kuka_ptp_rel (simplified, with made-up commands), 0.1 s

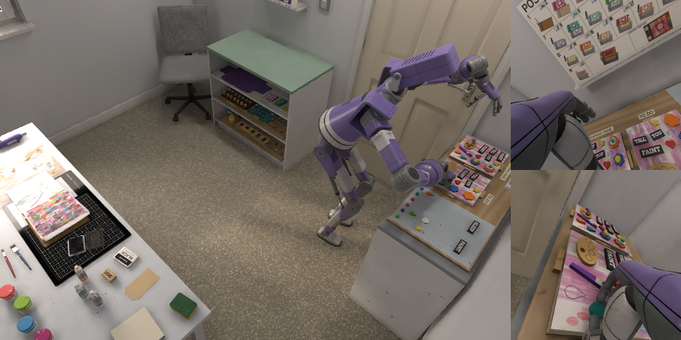R joints 97 43 -99 111 47 -37 28, 462 -22 29, 4 5 -100, 56 83 7, 12, tips 18 28 106, 18 65 108, 7 45 64, -10 42 57. L joints 117 44 -46 118 71 -114 60, 477 162 399, 0 0 -100, -100 0 0, 96, tips 15 12 123, 21 -106 124, 4 -106 125, -13 -107 122. Torso joints 398. Base. Camera 321 -1618 1440, -37 59 -72, 84 54 1

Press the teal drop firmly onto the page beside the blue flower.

R: GRIP(15.8)
R: SET_thumb({thumb_x -1.1, thumb_y -1.5, thumb_z -0.7})
